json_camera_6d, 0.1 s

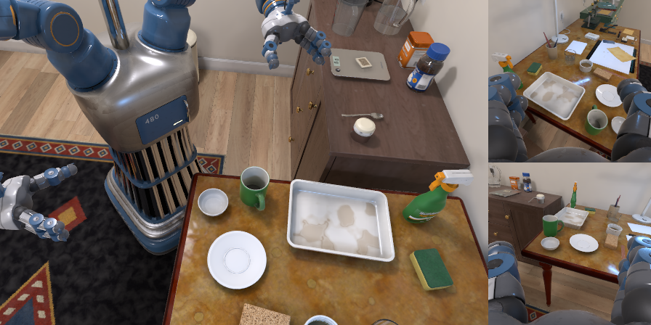R -359 72 627, 97 -4 25, 18 77 -61, 115, tips 0 -72 116, 15 70 117, -15 70 117. L 118 -234 702, 34 91 -26, -91 24 -33, 102, tips 0 63 116, 15 -61 118, -15 -61 118. Camera 1568, 6 -58 -81
{"right": {"position": [-0.359, 0.072, 0.627], "rotation": [0.168, -0.634, -0.755, 0.183, 0.773, -0.608], "gripper": 0.115, "thumb": [0.000, -0.072, 0.116], "index": [0.015, 0.070, 0.117], "middle": [-0.015, 0.070, 0.117]}, "left": {"position": [0.118, -0.234, 0.702], "rotation": [0.241, -0.347, -0.906, -0.910, 0.243, -0.335], "gripper": 0.102, "thumb": [0.000, 0.063, 0.116], "index": [0.015, -0.061, 0.118], "middle": [-0.015, -0.061, 0.118]}}

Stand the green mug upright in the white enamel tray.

{"right": {"position": [-0.359, 0.071, 0.627], "rotation": [0.168, -0.634, -0.755, 0.183, 0.773, -0.608], "gripper": 0.115, "thumb": [0.000, -0.072, 0.116], "index": [0.015, 0.070, 0.117], "middle": [-0.015, 0.070, 0.117]}, "left": {"position": [0.102, -0.195, 0.725], "rotation": [0.265, -0.219, -0.939, -0.919, 0.238, -0.315], "gripper": 0.096, "thumb": [0.000, 0.058, 0.117], "index": [0.015, -0.057, 0.119], "middle": [-0.015, -0.057, 0.119]}}
